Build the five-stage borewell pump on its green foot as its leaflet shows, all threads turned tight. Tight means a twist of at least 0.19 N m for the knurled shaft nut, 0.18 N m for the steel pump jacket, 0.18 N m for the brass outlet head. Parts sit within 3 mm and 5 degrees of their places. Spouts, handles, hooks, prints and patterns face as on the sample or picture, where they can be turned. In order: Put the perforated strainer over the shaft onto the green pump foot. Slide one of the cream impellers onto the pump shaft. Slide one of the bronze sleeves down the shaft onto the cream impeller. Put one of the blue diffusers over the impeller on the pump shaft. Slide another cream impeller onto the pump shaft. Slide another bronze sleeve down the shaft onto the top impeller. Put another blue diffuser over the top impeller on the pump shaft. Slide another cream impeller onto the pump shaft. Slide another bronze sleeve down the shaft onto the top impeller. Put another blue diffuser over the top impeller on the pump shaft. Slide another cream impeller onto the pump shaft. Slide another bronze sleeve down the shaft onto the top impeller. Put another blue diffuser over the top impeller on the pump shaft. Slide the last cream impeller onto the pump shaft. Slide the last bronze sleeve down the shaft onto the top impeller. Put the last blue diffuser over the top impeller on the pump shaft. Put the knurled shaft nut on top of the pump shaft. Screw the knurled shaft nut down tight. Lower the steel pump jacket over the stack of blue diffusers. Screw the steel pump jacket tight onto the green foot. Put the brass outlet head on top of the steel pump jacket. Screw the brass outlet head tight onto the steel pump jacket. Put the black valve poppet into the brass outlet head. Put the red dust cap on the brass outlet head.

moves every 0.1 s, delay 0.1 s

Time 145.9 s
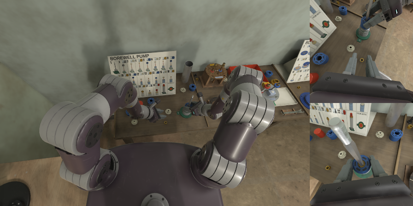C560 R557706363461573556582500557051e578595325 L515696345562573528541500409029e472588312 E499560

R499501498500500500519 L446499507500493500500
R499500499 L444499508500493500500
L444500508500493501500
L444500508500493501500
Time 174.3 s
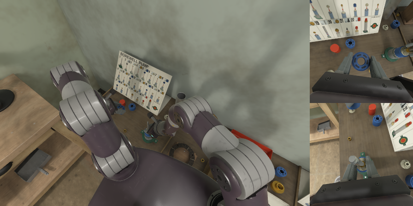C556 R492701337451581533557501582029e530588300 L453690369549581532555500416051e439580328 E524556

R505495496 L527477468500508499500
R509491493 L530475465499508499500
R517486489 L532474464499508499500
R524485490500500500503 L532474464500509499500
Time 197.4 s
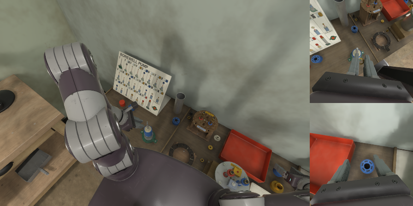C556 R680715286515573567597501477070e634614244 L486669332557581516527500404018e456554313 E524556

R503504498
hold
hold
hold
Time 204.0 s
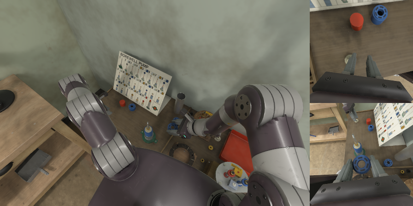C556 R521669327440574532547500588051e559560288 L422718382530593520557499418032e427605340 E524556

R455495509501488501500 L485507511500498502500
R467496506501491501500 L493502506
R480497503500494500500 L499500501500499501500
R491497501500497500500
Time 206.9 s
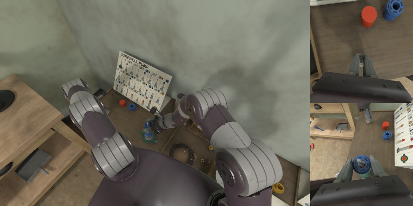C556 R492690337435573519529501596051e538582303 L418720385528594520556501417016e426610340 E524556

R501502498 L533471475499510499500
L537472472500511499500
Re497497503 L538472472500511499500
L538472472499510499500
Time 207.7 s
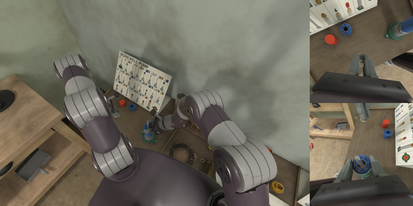C556 R492693337435573520530501595051e537585304 L445697364531594511532501405016e440578336 E524556

L515489488500505499500
L507494494
hold
hold
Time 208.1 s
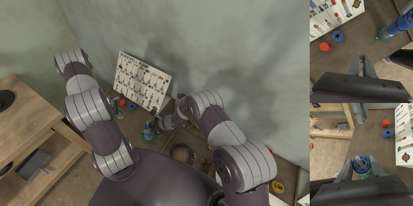C556 R491693337435573520530501595051e537585304 L452692359533594509525500403016e444572334 E524556

hold
R500502498 L501499498
R500505498
R500507498501500500500 L501499499
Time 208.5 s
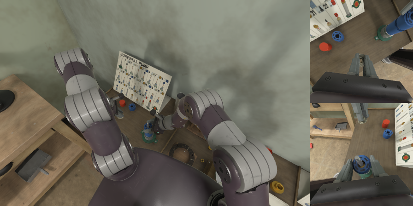C556 R491693337435573520530501595051e537585304 L452692359533594508525500403016e444572334 E524556

R501506499
R501503499
R501502499500500500519
hold
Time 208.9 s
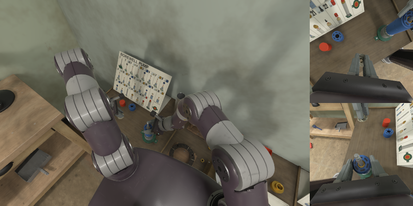C556 R491695337435573520530500595051e537587305 L452692359533594509525500403016e444572334 E524556

hold
hold
hold
hold
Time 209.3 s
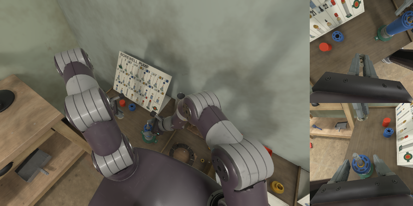C556 R491696337435573520530500595070e537588305 L452692359533594508525500403016e444572334 E524556

R501498498 L501498498
R506494497 L505496496500501500500
R512487495 L510492492500503500500
R520479492 L519486485500505500500
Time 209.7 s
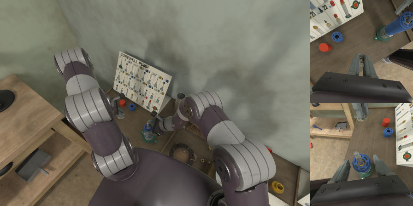C556 R493694336435573520530500595070e538587305 L454691358533594508523500403016e445572333 E524556

R527476489500498499500 L527480479500507500500
R533487485500492499500 L532475475500509500500
R536502482500485499500 L535473474499511499500
R536513481499482498500 L536474474499511499500
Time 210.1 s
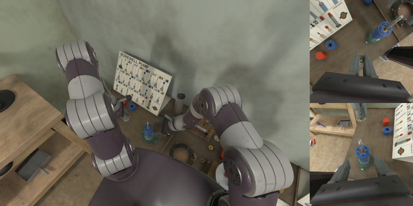C556 R505688332434574515522500598070e546578304 L465682350533594505512501401016e452563329 E524556

R536518481499481498460 L535474474499510499500
R535519480500480498460 L533475474500510499500
R535519479500480498477 L529477477500509499500
R535519480500481498500 L522483483499506499500
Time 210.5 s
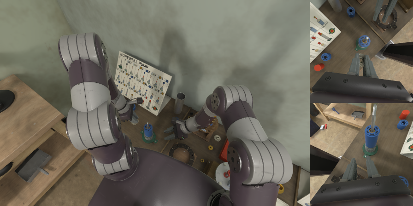C556 R520695323434575496493500600029e557584308 L479671338533594500497501400016e463552319 E524556

R535519481500481497500 L514490489499504499500
R536520481501480497500 L507495495
R536520481501480497500 L502498498
R536519481500481498500
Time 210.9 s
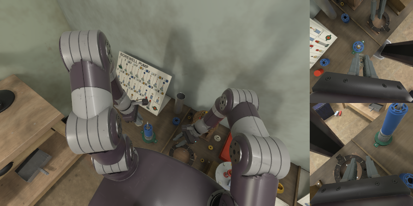C556 R535703315440577478465500594029e567591311 L485668335534594497492500400016e467548315 E524556

R536519480500480498500
R537519480501480497500
R537519481502480497500
R537519482501480498500
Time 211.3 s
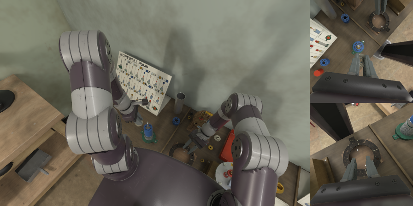C556 R550711307450578463440500580029e575598312 L485668335534594497492500400016e467548315 E524556

R537519482501480498500
R536519482502481498500
R535518483502481498500
R528514487501485498500
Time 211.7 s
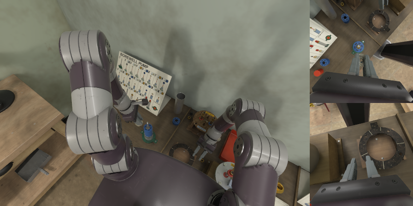C556 R566720300463580452420499560029e581606311 L484668335534594497492500400016e467548315 E524556

R519510491501490498500
R510505496501494498500
hold
hold
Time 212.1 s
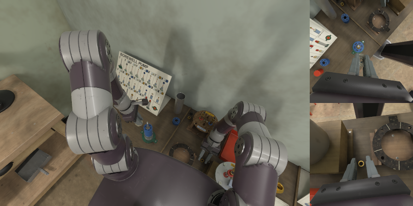C556 R573723297471581449413500549029e584609310 L484668335534594497492500400016e467548315 E524556

hold
hold
hold
L506499500
L513500502
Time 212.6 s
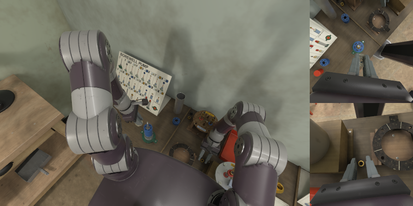C556 R573723297471581449413500549029e584609310 L484668335534594497492500400016e467548315 E524556

L521501504
R500500499 L524501505
L519503503
R500500498 L512505501
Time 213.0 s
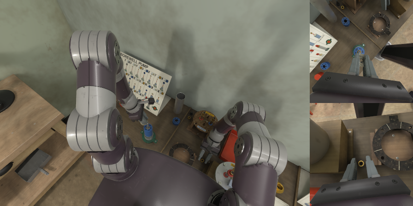C556 R573723297471581449413500549029e584609310 L492668337534594497492499400016e472549317 E524556

R500503497 L505507500
R501506495 L501509499
R501508496e503508503 L499509500
R500509499 L500510499e501508508
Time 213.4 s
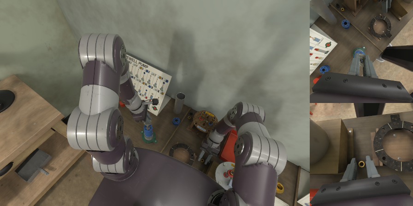C556 R573725296471581449413500549029e584611310 L496672337534594497492500400016e474552319 E524556

R500506499 L500511499
R500501499500500500485 L500512499
L499516498
L499520498
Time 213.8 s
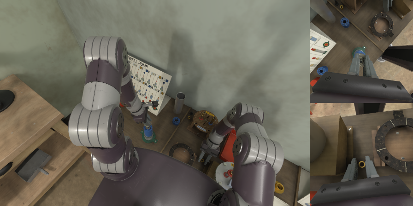C556 R573727295471581449413500549018e585613311 L496676337534594497492500400016e474556322 E524556

L500521498
R500498500 L500521498500500501500
R500492500 L500516498
R498484500500501500500 L500510498
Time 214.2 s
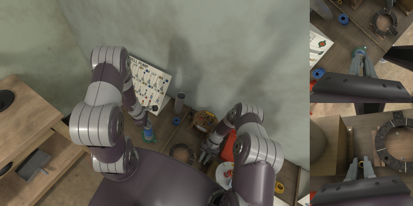C556 R573727296471581449413500549018e585612311 L496686338534594497492500400016e475564325 E524556

R489475503500506500500 L499504498
R478469508500511500500 L499501498500500500515
R469469513499515501500
R463472516499518501500
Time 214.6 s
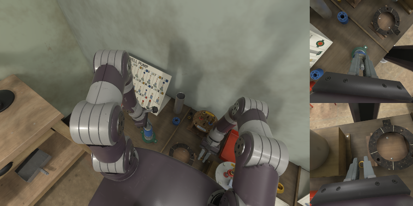C556 R568717298468582452417501556018e582603311 L495688338534594498492500400018e474567326 E524556

R461473517500520501500
R461474517500520501500 L501499499
R461473517500520502500 L501493499
R461473517500520502500 L500484499
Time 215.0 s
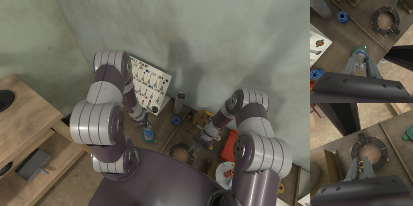C556 R552706305456581462435501576018e575591311 L496688337534594497492500400031e475566326 E524556

R461473517500520501500 L500471500
R461473517501520501500 L499461500
R462473517501520501500 L492459503
R463473517500520501500 L482463508
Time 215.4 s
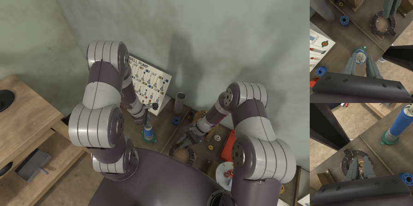C556 R536695313447581476460501592018e565581308 L495677338534594498492500400031e475556322 E524556

R462473518500520502500 L469471514500500499500
R462474518500520502500 L458479519
R462473518500520501500 L454483520
R463473518501520501500 L458485518
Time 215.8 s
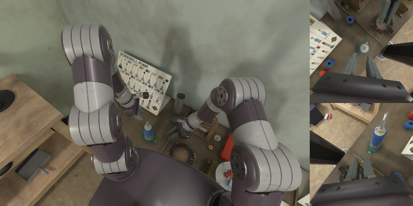C556 R520684321442581493488500599018e555571304 L483664343535594498492501400031e466546319 E524556

R465474516501519501500 L469489512
R468476515500517501500 L481493507
R476481512500513501500 L491496503
R484487508500510501500
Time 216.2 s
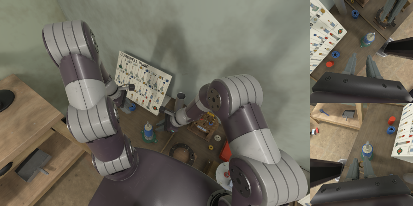C556 R505673328442581509516500599018e546562296 L470659350534594498492500400031e460545319 E524556

R493492503
R498497500 L501499499
hold
hold
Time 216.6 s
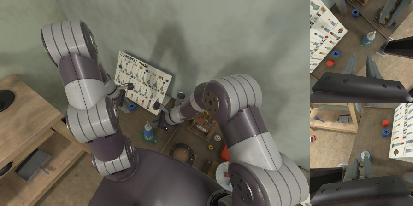C556 R501670331443581514525500597018e543560294 L469659350534594497492500400031e459545319 E524556

R495500502
R489500507
R482501511
R478501513
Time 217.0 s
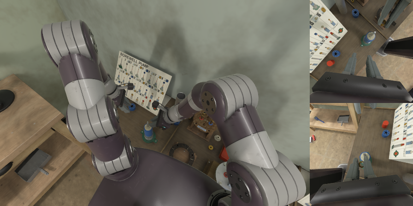C556 R498670333443581514525501597018e541561295 L469659350534594498492500400031e459545319 E524556

R483503510
R492506504
R498508501
R500509499 L501499499500500500539
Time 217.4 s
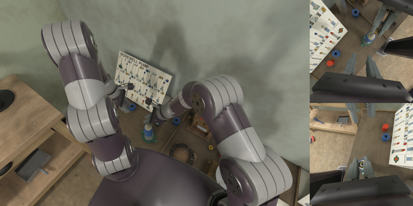C556 R491672337443581514525501597018e537565297 L469659350534594497492500400031e460545318 E524556

R500509499 L500504503500499499500
R500510499 L499511508500497498500
R500512499 L498522516500494497500
R501515499 L498531523500491496500
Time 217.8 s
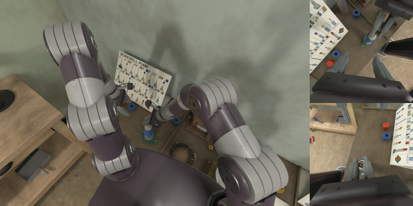C556 R491676337443581514525500597018e536568299 L468661352535594498494500400070e458547322 E524556

R501517499 L497537528500490495500
R501518499 L497539530501489495500
R500515499 L496541531502489495500
R500509499 L496540531502489494500
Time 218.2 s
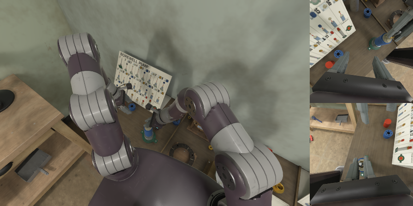C556 R491684337443581514525500597018e535575301 L467677364542591502508499400070e452562335 E524556

R500504499 L496541531502488494500
R501502499501500499512 L496541532503488495500
L496541533503488495500
R500502499500500500500 L496540533503488495500
